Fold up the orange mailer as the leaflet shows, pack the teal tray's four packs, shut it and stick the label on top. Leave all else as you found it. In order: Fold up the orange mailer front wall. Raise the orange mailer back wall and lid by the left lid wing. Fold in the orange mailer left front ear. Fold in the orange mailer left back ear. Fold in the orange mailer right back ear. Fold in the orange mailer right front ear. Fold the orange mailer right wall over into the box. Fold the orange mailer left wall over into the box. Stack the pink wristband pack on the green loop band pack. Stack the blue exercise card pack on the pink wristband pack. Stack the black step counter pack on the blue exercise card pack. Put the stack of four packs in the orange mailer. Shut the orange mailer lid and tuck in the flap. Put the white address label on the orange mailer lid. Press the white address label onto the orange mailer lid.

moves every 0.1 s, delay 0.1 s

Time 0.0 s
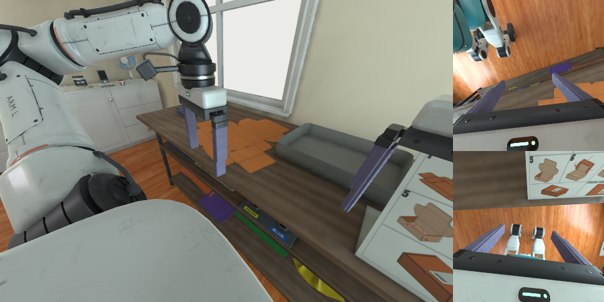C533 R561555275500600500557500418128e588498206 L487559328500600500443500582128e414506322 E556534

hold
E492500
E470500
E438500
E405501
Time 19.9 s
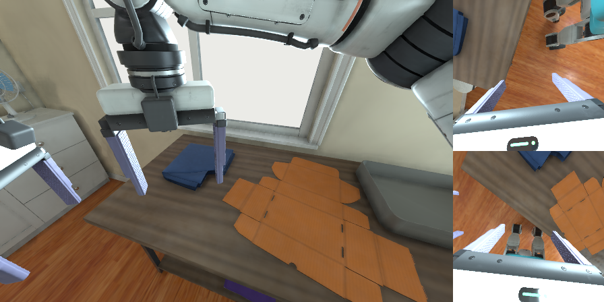C534 R480555300500600500598500522128e555498299 L419573286500600500521500402128e372518229 E488534

B514499423
B513499427
B512499431
B512499435
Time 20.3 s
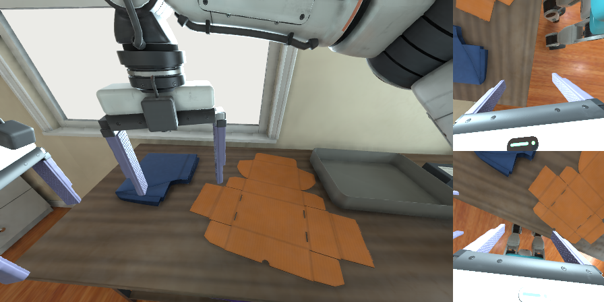C534 R480555300500600500598500522128e555498299 L419573286500600500521500402128e372518229 E488534

B511500439
R499500500 B510500445
B509499451
B508499457
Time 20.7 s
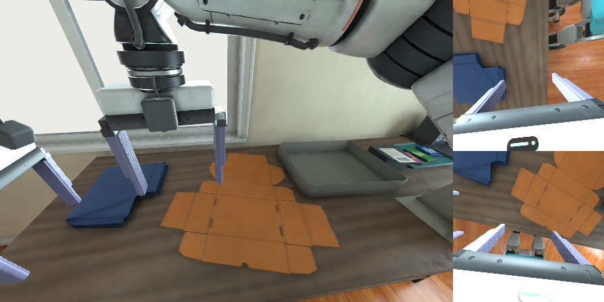C534 R480555300500600500598500522128e555498299 L419573286500600500521500402128e372518229 E488534

B506500463
L499500499 B505500469
B504500476
B503500483
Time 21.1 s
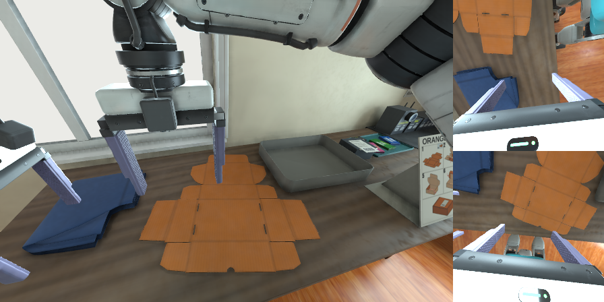C534 R480555300500600500598500522128e554498299 L418573286500600500521500402128e372518229 E488534

R499500500 B502500491
L499500499
hold
hold
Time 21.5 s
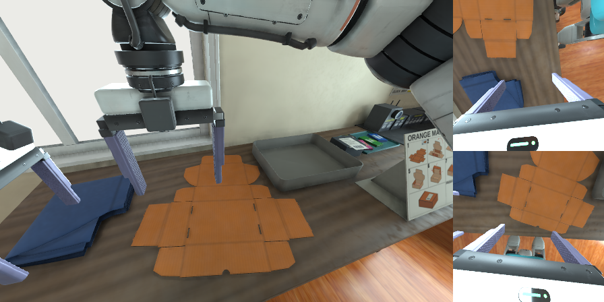C534 R480555300500600500598500522128e554498299 L418573286500600500521500402128e372519228 E488534

hold
E501501
E511513
E531534
E547551
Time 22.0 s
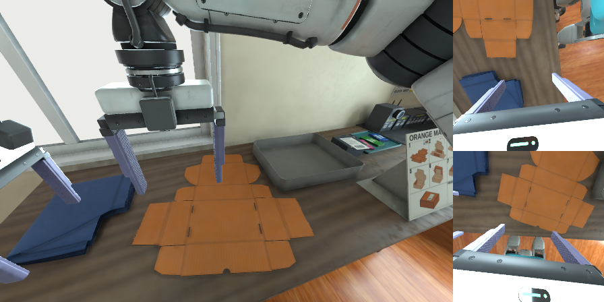C534 R480554300500600500598500521128e555498299 L419573287500600500520500402128e372518230 E489535

E547551
hold
hold
hold
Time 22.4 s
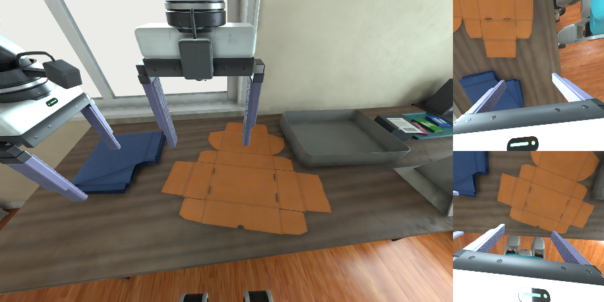C546 R494550305500600500600500503128e567494290 L431569303500600500502500400128e374514255 E499546

hold
hold
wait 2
R507510505500501500500 L512505499500501500497
R515521511500502500500 L525512498501502500500
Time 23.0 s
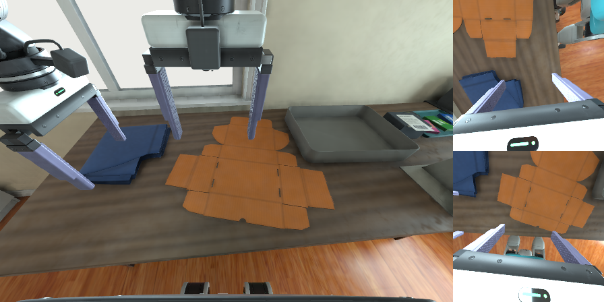C547 R495550305500600500600500501128e568493289 L432568304500600500501500400128e375514257 E500547

R524533517500503500500 L540519498501503500492
R530540521500504500500 L550523497501504500486
R533544524500504500500 L555525496501504500500e531489535
R533545524500504500500 L556525496501504499494e535490535
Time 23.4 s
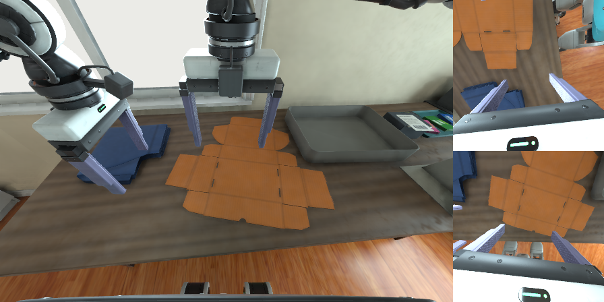C547 R505563312500600500600500497128e577500292 L448576303499600501496501400114e382511267 E500547

R532545523500504500500 L555525495502504499500e539494535
R532545523500504500500 L555526496502504499495e544497534
R533545524500505500500e521522500 L556525496501504499500
R532545523501505500500e518521500 L554526496501504499497
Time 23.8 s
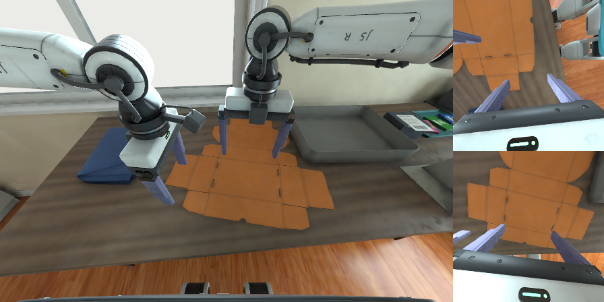C547 R519582322500600499600500491128e588511293 L472587301499600503490503401103e400508283 E500547

R524547518501503500500e513522501 L543532498502503498500
R516548511 L530537499501502498500
R507538505500501500500 L515533501
R502525502 L505524502
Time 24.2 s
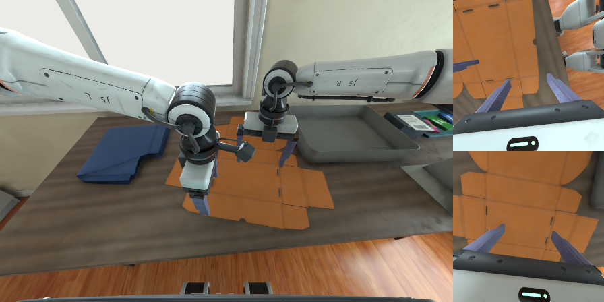C547 R529603330500600499599500486128e594521294 L490600300500600504486504401100e418512294 E500547

R500512500 L500512501
hold
L499501500
hold
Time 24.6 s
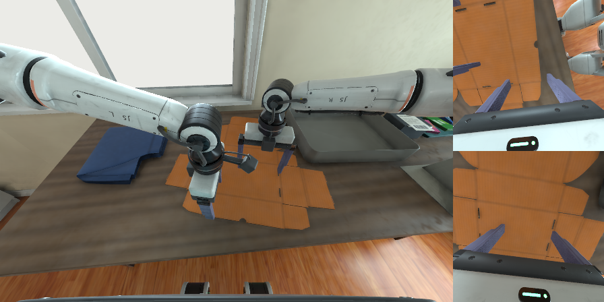C547 R530610330500600499599500485128e594524295 L492607300501600505486505401100e420515295 E500547

R499502501
R499515500 L500503500
R499527499 L500507501
R499525499 L500512501
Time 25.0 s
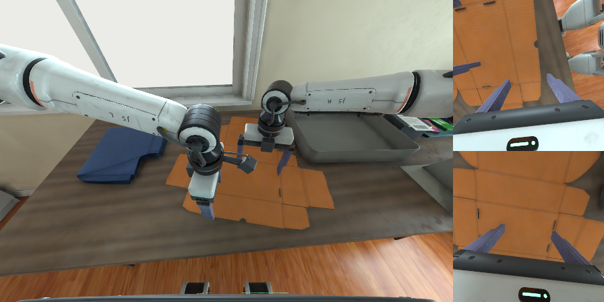C547 R530612330500600500599500485128e593526295 L491608300501600505486505401100e420516296 E500547

R499516500501500500500 L499513501501501500500
R500511500 L499511500
R500511500 L500508500
hold
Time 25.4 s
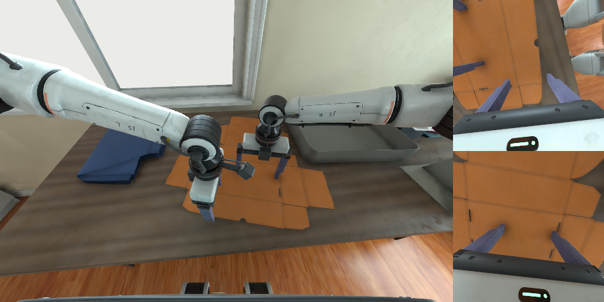C547 R530619331500600500599500485128e592529296 L491613301501600506485506401100e421518297 E500547

hold
hold
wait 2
R500511500 L500500502
L500500503
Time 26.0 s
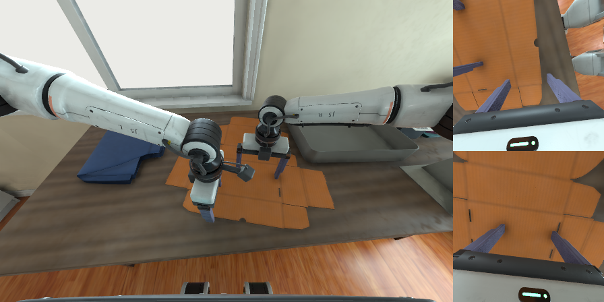C547 R529619331500600500599500485128e592529296 L491614301501600506485506401100e421519297 E500547

hold
hold
hold
R500513500500500500500 L500510502
R501514500 L501519504
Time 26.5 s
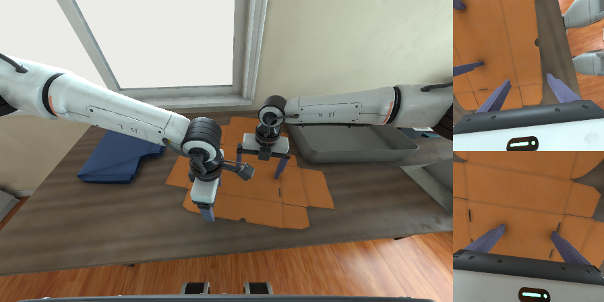C547 R529619331500600500599500485128e592529296 L491613301501600506485506401100e421519297 E500547

L501518504
L500510505
L501504508
L502502511
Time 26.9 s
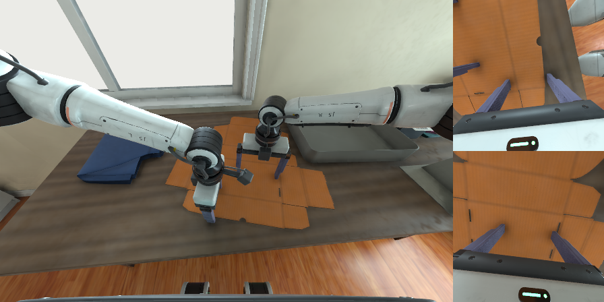C547 R530619331500600501599500485128e592529297 L491620303501600505485506401100e422523299 E500547

L502501511
L501500510
L501498508
L502496507
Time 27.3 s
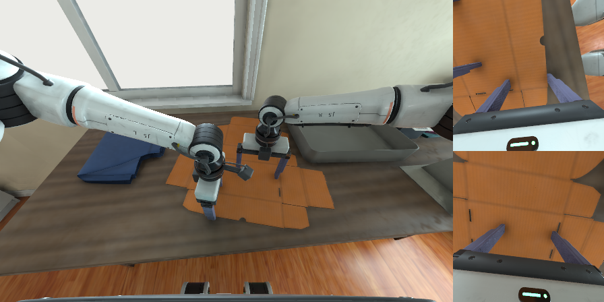C547 R530619331500600501599500485128e592529297 L492620305500600504484504401101e422523299 E500547

L502493506
L502491507
L502488508
L503485509e498487497
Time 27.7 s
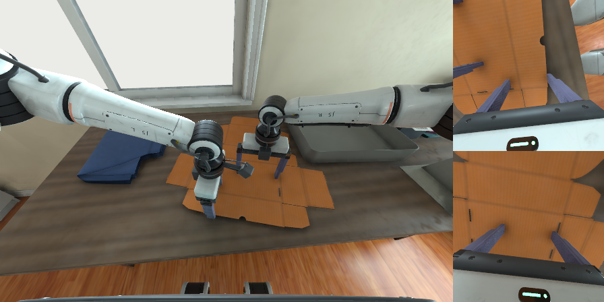C547 R530619331500600501599500484128e592529297 L492617305500600504484504401101e422522299 E500547

L503483510e500488497
L502485508
R501514499 L501487508
L500490505
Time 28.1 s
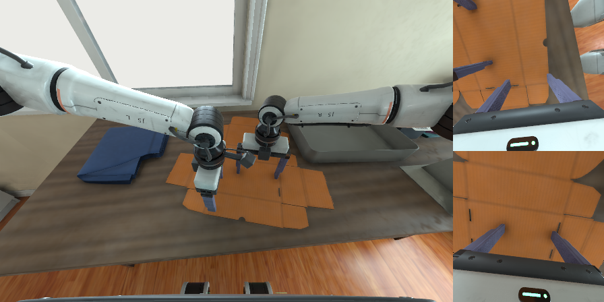C547 R529619331500600501599500484128e592529297 L492611308501600505485506401100e422518297 E500547

L499496494
L497502483
L497509482
L498515486
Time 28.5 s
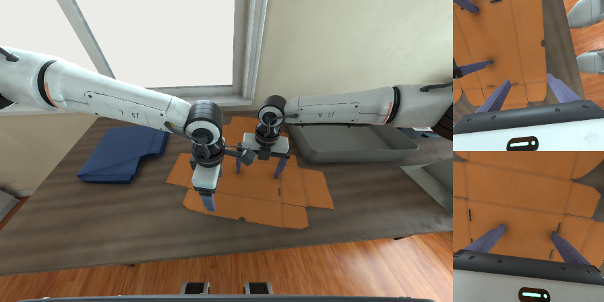C547 R529619331500600501599500484128e592529297 L492608305501600506485506401100e420517297 E500547

L499521493
L500523500
L501515502
hold
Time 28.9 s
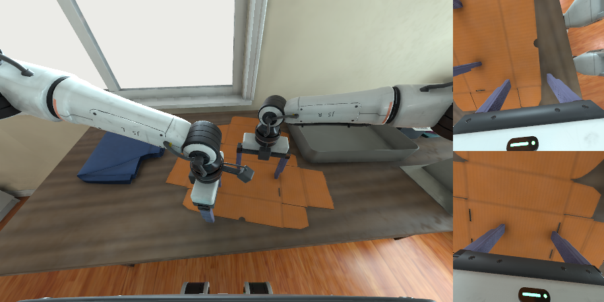C547 R530619331500600501599500484128e592529297 L491616302501600506485506401100e421520298 E500547

hold
hold
R501514500499500500500 L499503505
L499505507500501500500
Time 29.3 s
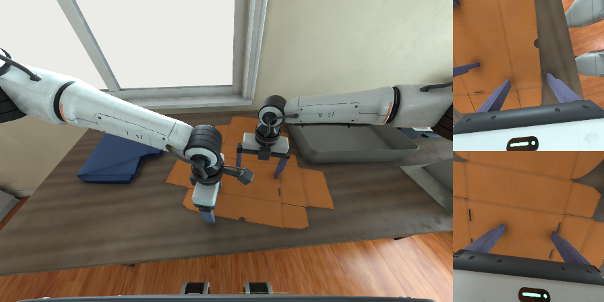C547 R529619331500600501599500484128e592529297 L491617302501600506485506401100e422521298 E500547

L499506506
L500507505
L502505509
L503502513
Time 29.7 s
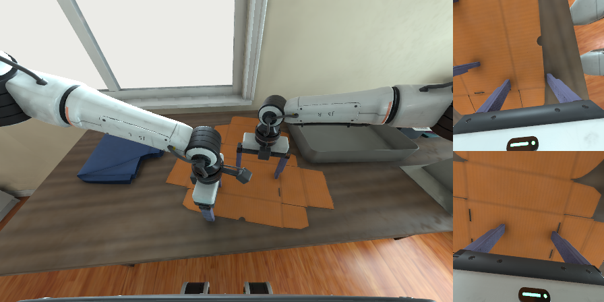C547 R529619331500600500599500484128e592530297 L491620304501600505484505401100e421523298 E500547

L503501512500500500500
L502500509
R501514500 L502498509
R501514499500500500500 L502496507
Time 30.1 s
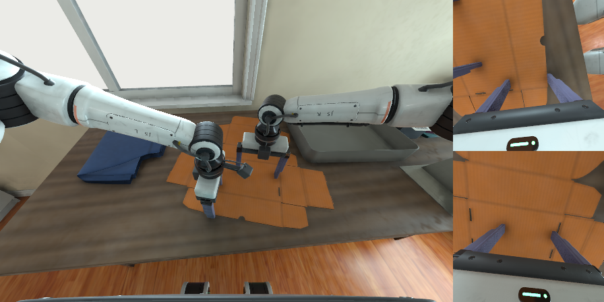C547 R529619332500600500599500484128e592530297 L491620306500600504483504401101e422524299 E500547

L502493506
L503491506
L503488507e499490498
L503486508
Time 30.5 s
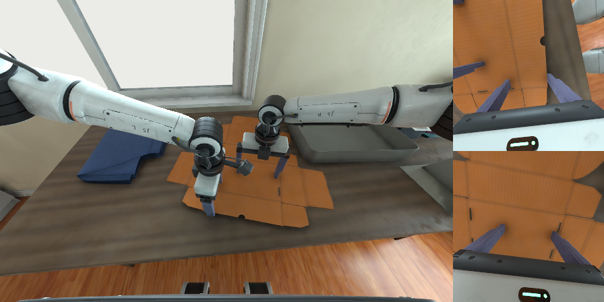C547 R529619332500600501599500484128e592530297 L491617307500600504483504402101e422522298 E500547

L503485510
L501487507
L501488507
L501490505
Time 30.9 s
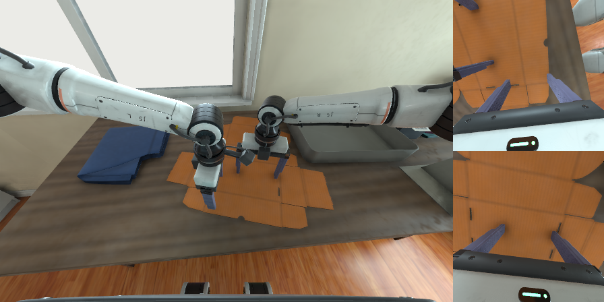C547 R529620332500600501599500484128e592530297 L492611310501600505484505401100e422519298 E500547

L499495494
L497502482
L497509480
L497515486
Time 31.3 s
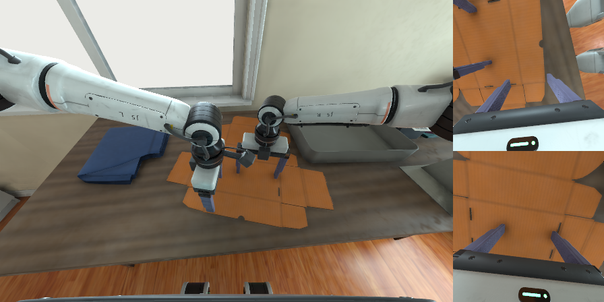C547 R529620332500600501599500484128e592530297 L492609305501600506484506401100e421517297 E500547

L499520493
L500522500
L500515502
hold
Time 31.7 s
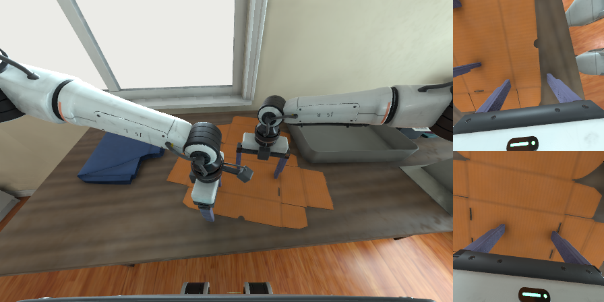C547 R529620332500600501599500484128e592530297 L491617302501600505484505401100e421521298 E500547

hold
hold
R502514500499501500500 L500502505500501500500
R502514501499502500500 L500505509500502500500
L500507508
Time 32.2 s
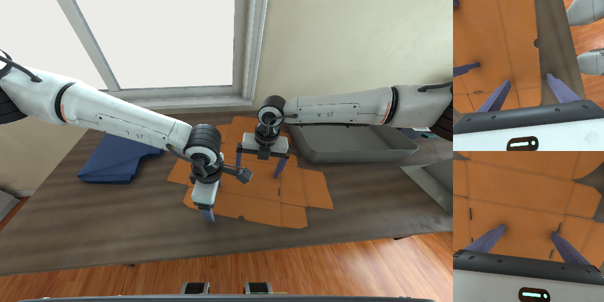C547 R529620332500600501599500484128e592530297 L491618303501600506483506402100e421522298 E500547

L500507506
R503514501 L502505510e504500501
L503502514
L503501515
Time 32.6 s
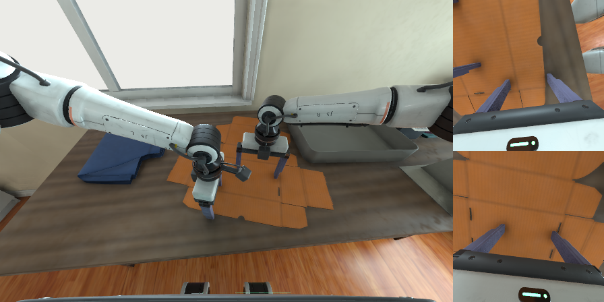C547 R529620332500600500599500484128e592530297 L491620306501600505482505402101e422523299 E500547

L502500512
L503498509
L503496507
L503493506
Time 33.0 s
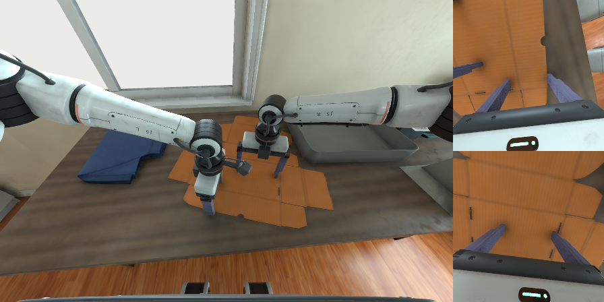C547 R530620333500600500598500482128e592530297 L491620308500600504482504402101e423523299 E500547

L502491506
L502489507
L502487508
L502486507
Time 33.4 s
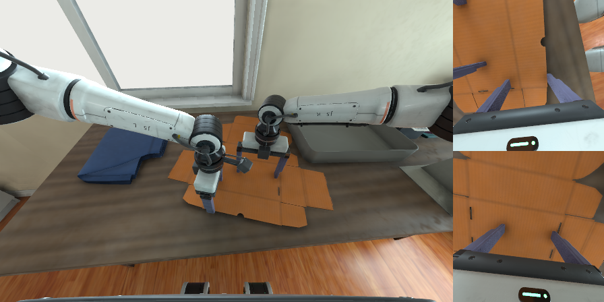C547 R530620333500600501598500482128e592530297 L492616310501600505482505402100e422521298 E500547

L502486507
L501488507
L501491505
L499496493
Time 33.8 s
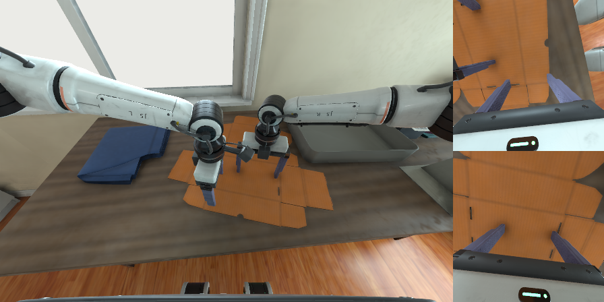C547 R530620333500600501598500482128e592530297 L492610312501600506482506402100e422519297 E500547

L496502480
L496509479
L497514485
L499519493
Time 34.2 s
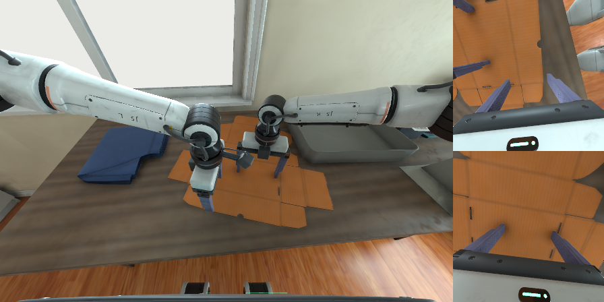C547 R530620333500600501598500482128e592530297 L491610306501600506482506402100e420518297 E500547

L500521500
L501515503e504505502
hold
L500501501
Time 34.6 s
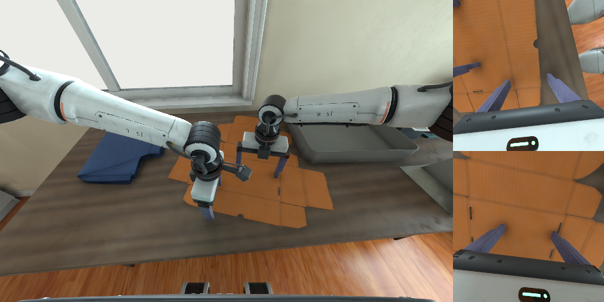C547 R530619332500600501598500482128e592530297 L491618304501600506482506402100e421521298 E500547

hold
hold
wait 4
R502516498 L500503506500502500500
R502517498 L500506510500503500500
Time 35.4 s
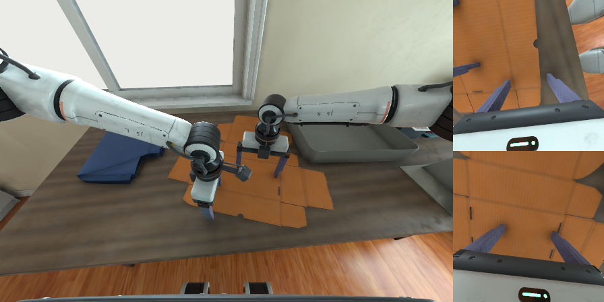C547 R530619333500600501598500482128e592530297 L491617304501600506482506402100e421521298 E500547

L500507509
L501507506
L501505508
L502503511
